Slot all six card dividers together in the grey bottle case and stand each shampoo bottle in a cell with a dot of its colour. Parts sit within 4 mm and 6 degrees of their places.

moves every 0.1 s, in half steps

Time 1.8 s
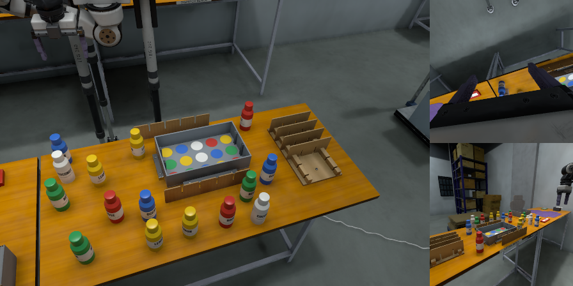C547 R393642464500600500598500521110e326619513

hold
R504496499500502500500
R509492499500506500500
R527500494500514500500e511490480
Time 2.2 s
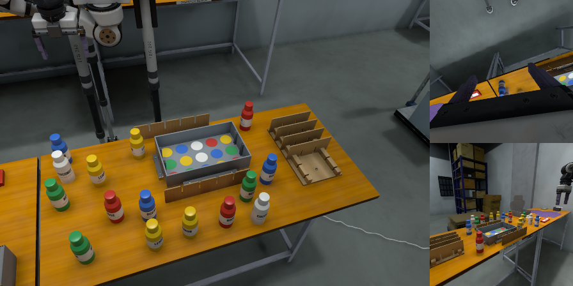C547 R394642464500600500598500519110e327618513

R549516491500524500460e516492463
R568528486500532500460e524488451
R576534485500536500460e530492440
R578536485500538500460e534490440
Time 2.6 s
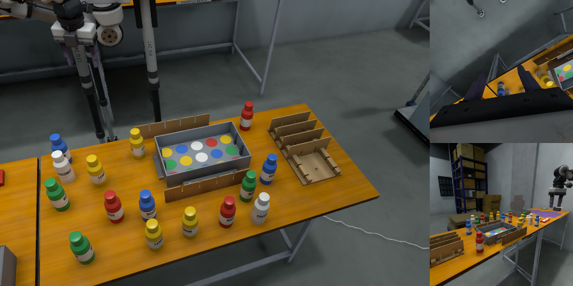C547 R408647461499600501600501495060e332616503

R579536483500540500460e539484445
R581536484499540497469e542490440
R580536486499540497500e544498436
R578536485500540500500e548508427
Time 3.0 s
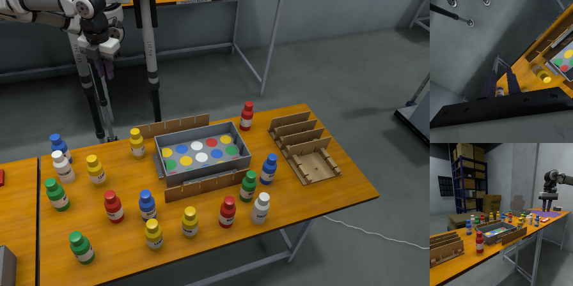C547 R425655458500600501594500466022e341614490

R579536483500538500500e555520421
R581536484499538497500e557518428
R581534484499540497500e559518433
R578534485500540500500e564514439
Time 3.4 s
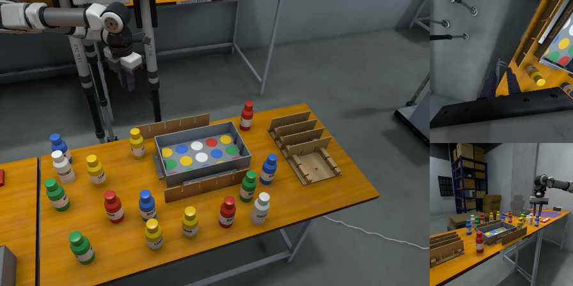C547 R442662455500600500581500441022e353617475

R579536483500540500500e568524438
R581536484498540499500e568520446
R580536486499540497500e570516453
R578534485501538498500e572524454
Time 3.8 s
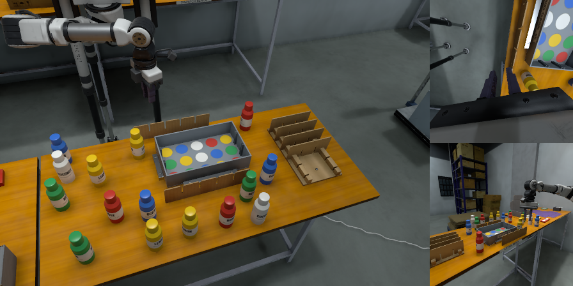C547 R456669452500600500564500423022e368621463

R579534483500538500500e572522458
R576540485500538500500
R569546487498538499500
R547546490498530499500
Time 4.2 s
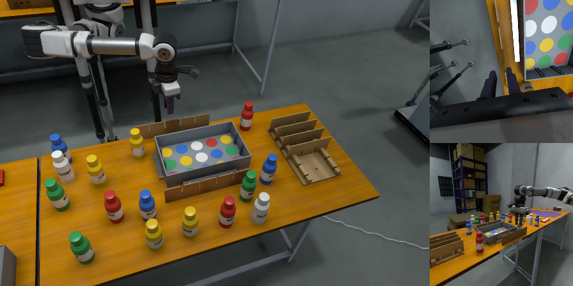C547 R473679449499600500537501407022e383624456

R525540495499518497500
R507526498
R500510500500502500500
hold
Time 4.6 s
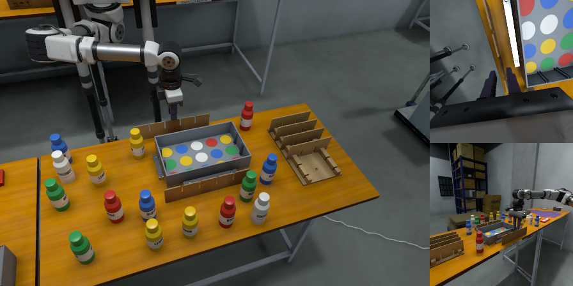C547 R475683448500600500532500405022e385625455

hold
hold
R498512499
R496526499
R499540497
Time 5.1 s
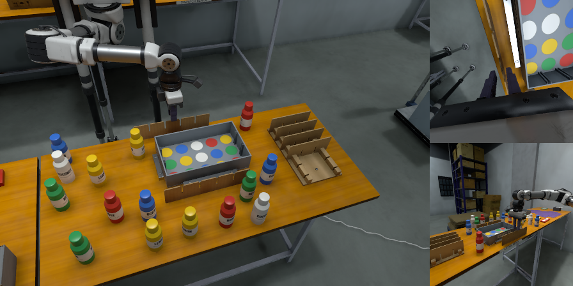C547 R475685448500600500532500405022e385626455

R499548497
R500540500
R500528500
R500512500
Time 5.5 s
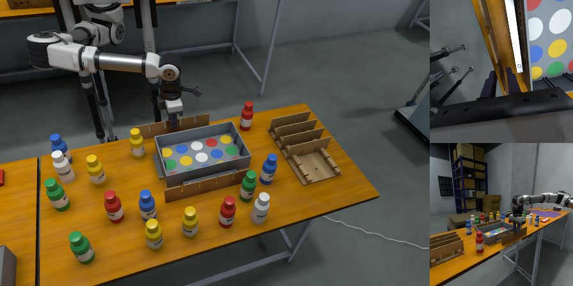C547 R475694448500600500532500405022e385630453

hold
hold
R500500500500500500478
hold
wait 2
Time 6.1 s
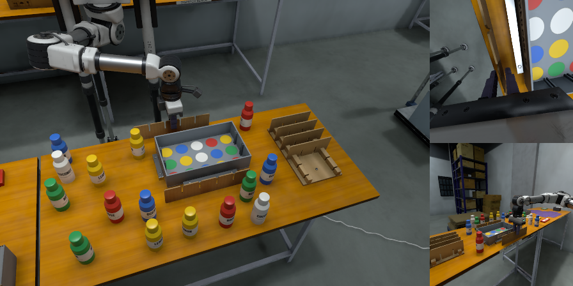C547 R475694448500600500532500405018e385630453

hold
hold
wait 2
R500488500
R501470498
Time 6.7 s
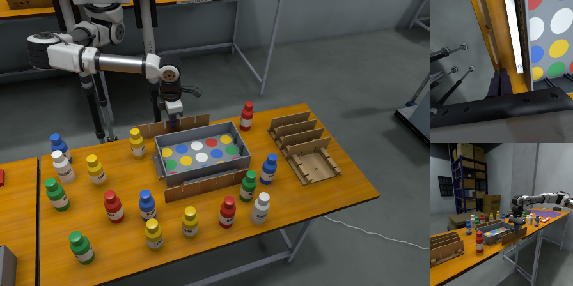C547 R475694448500600500532500405002e385630453

R508442494
R519422485
R540418467
R560428450500498500500
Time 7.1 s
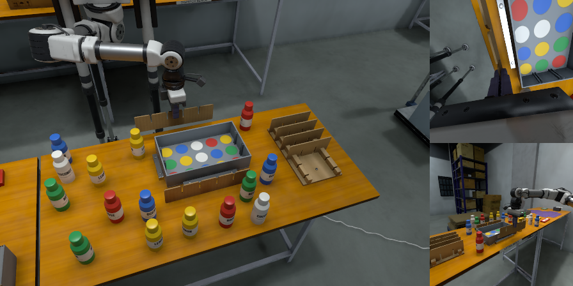C547 R479679444500600500532500405002e390624454

R576448438
R580468435
R571488441498498499500
R555506453
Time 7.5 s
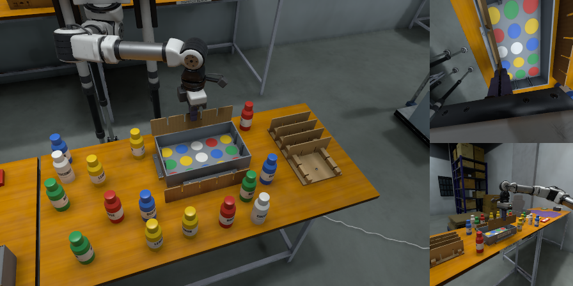C547 R495672432499600501534501406002e408624453

R533520471
R515526486
R504520495
hold
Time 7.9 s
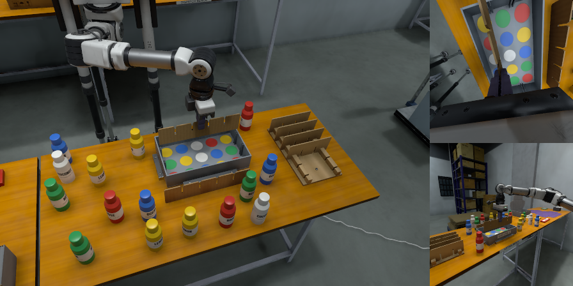C547 R499676428500600500534500406002e413626453

hold
hold
hold
R501510498
R499520496500498500500
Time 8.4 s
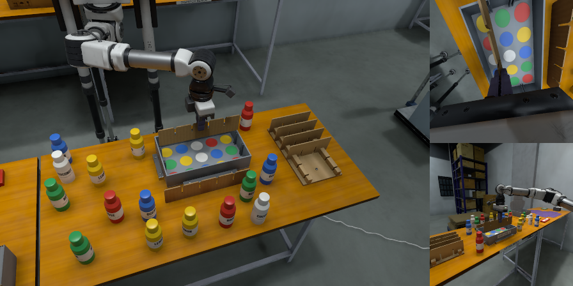C547 R499676427500600500534500406002e413627452

R499530496
R501534498
R500544500
R500552500
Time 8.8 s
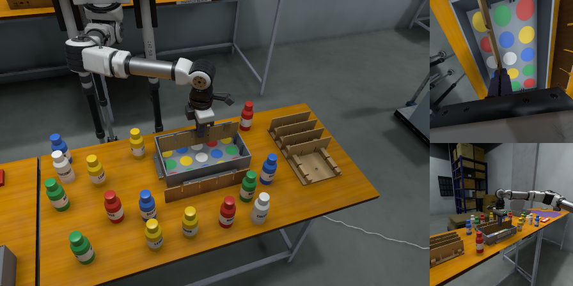C547 R499684427500600500535500406002e412630451

R501550498
R500540500
R500528500
R498520499
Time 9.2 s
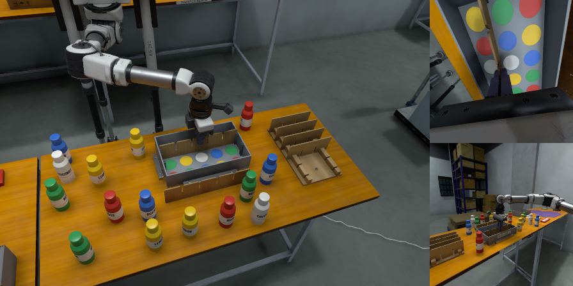C547 R499693427500600500535500406002e412634450

R500510500
R500504500
hold
hold
hold
R500500500
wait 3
R500502500500500500518
hold
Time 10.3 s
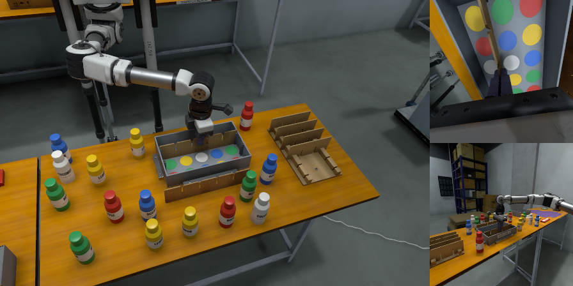C547 R499693427500600500535500406002e412634450

R500504500
hold
hold
hold
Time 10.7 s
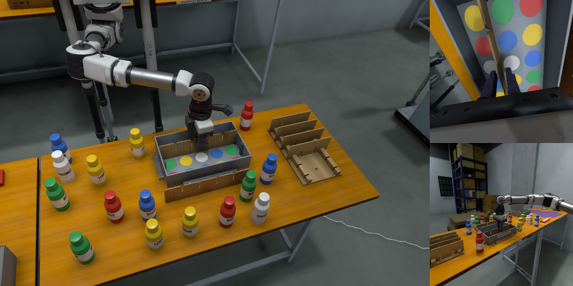C547 R499694427500600500535500406020e412635450

hold
hold
R501498498
R500486500
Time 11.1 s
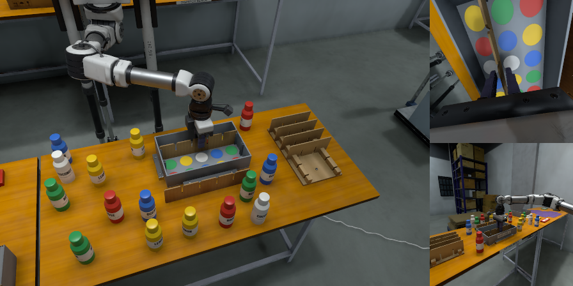C547 R499694427500600500535500406020e412635450

R500470500
R500442500
R500418500
R499404502
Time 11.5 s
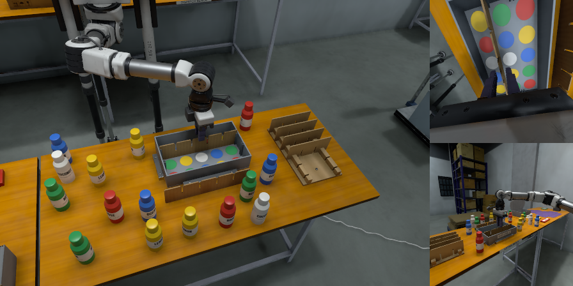C547 R499683427500600500535500406020e412630451

R499406502
R499430502
R500456500
R500480500
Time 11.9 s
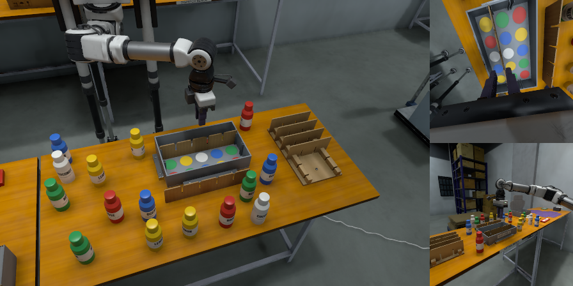C547 R499667427500600500535500406020e414623454

hold
hold
hold
hold
B501500500
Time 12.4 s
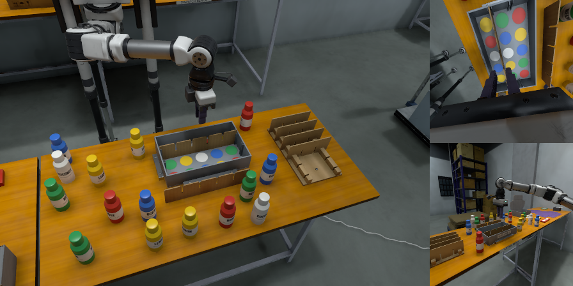C547 R499667427500600500535500406020e414622454

B507502503
B519506509
B534511515
B546515520
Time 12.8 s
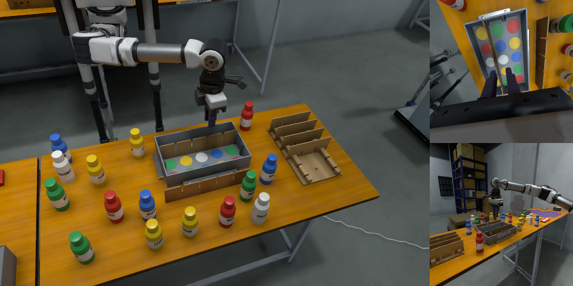C547 R509666422500600500537500407020e421622448

B555517523
B559519526
B559519526
B555518525
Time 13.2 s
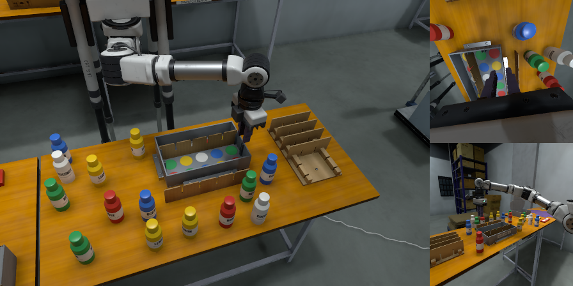C547 R531667410500600500543500410020e444622429

B548516521
B538513517
B526508511
B512503505
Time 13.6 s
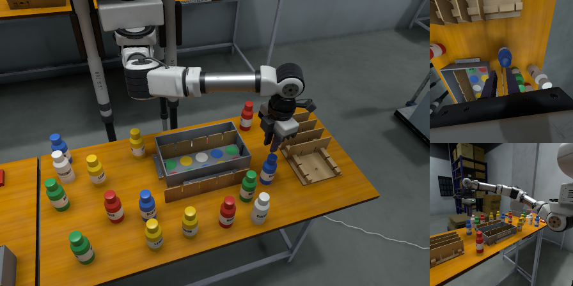C547 R551667401499600500548500412020e462622416

R497496501
hold
hold
hold
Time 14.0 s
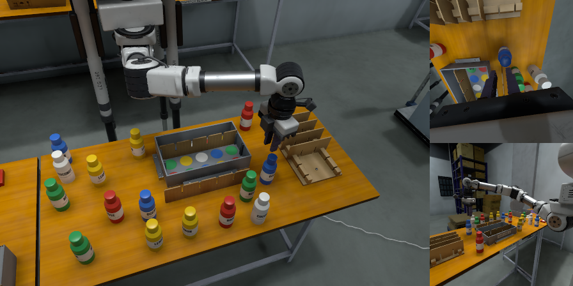C547 R550667402500600500548500412020e462622416

hold
hold
R496494499
R489492496500502500503
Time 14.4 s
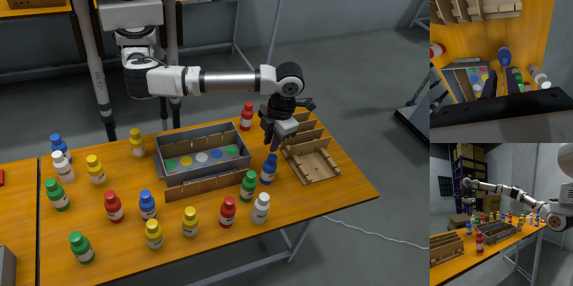C547 R550666402500600500548500412020e462622416

R471498491
R453512483500504500500
R431524474500506500500
R415530471500508500500
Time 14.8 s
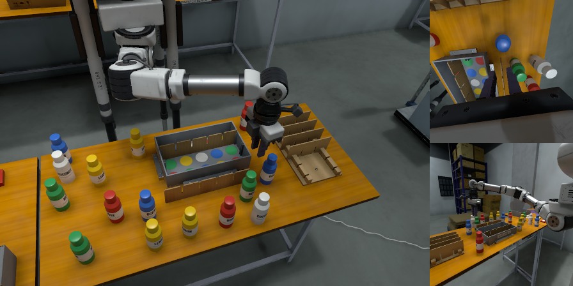C547 R538669397500600500545500411023e453623414

R407532468500510500500
R407532468500510500500
R407534468502508501500
R409534469502508501500
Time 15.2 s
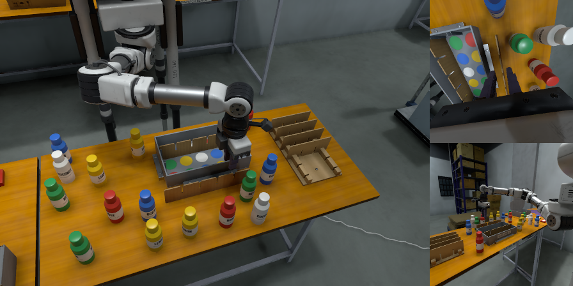C547 R519676391500600500539500408023e434625413

R421532472500508500500
R436532477499506502500
R462530488499504502500
R483526495
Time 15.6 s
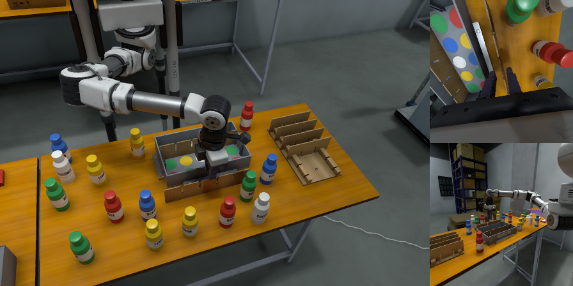C547 R508682387500600500535500406023e422628413

R496514499500502500500
hold
hold
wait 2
R498512499
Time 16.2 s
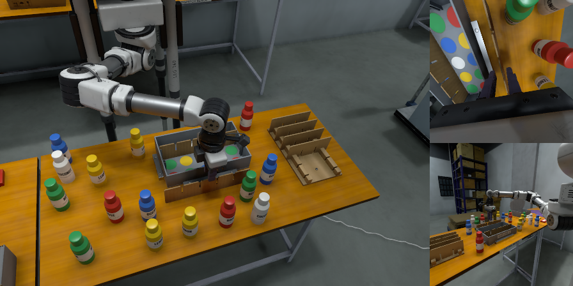C547 R507684387500600500535500406023e421629413

R498526499
R498540499
R500548500
R500540500
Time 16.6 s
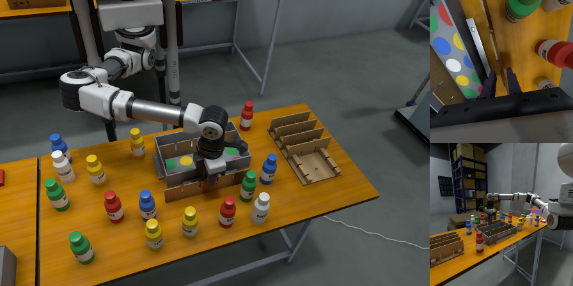C547 R507691387500600500535500406023e421632413

R500526500
R500512500
hold
hold
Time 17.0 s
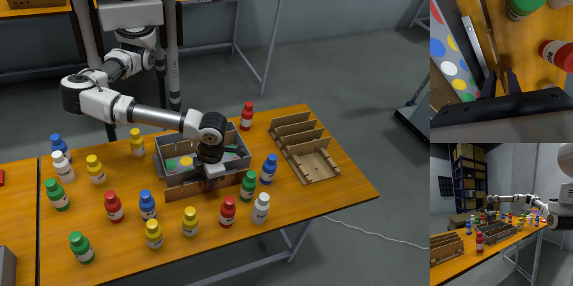C547 R507694387500600500535500406023e420634412

R500500500500500500477
hold
hold
hold
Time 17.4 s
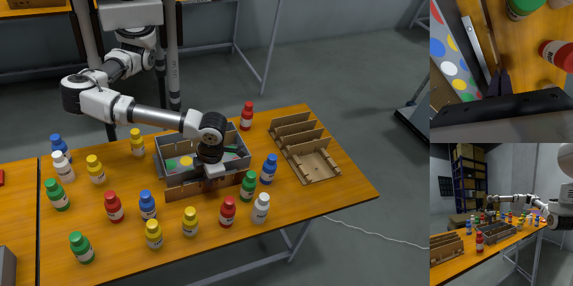C547 R507694387500600500535500406002e420634412

hold
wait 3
R500488500
R499472502
R498446512
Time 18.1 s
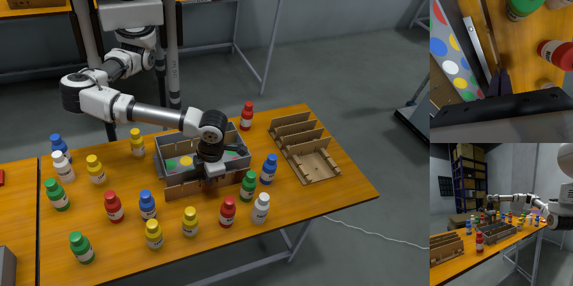C547 R507692387500600500535500406002e420633412

R498426525
R495418549
R490426570
R487440586
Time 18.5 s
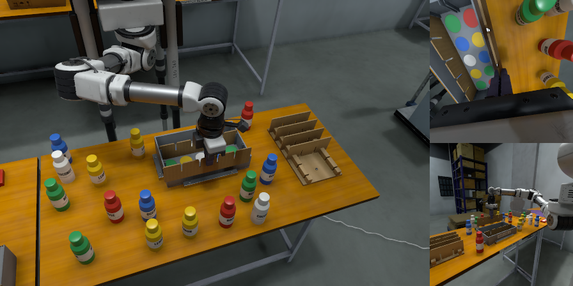C547 R506676396500600499535499406002e418624416

R488458591
R490488579e484500505
R492512558e490528493
R496528532e495534488
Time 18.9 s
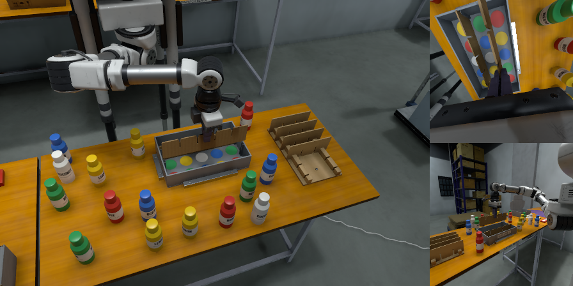C547 R504672412500600499535499406002e414623418

R500528513
R501518504
hold
hold
